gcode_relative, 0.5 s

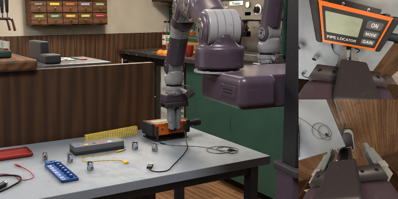R 321 -138 178, 0 0 -100, 0 -100 0, 94. L 543 113 58, 0 0 -100, 13 -99 0, 14. Base. Camera -1063 791 455, 93 -34 -17, -34 -94 -1

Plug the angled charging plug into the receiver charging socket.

T1 G91 G1 X-0.4 Y-0.3 Z0.1
T2 G91 G1 X10.3 Y2.0 Z0.5 A0.0 B0.0 C0.0 S0.0
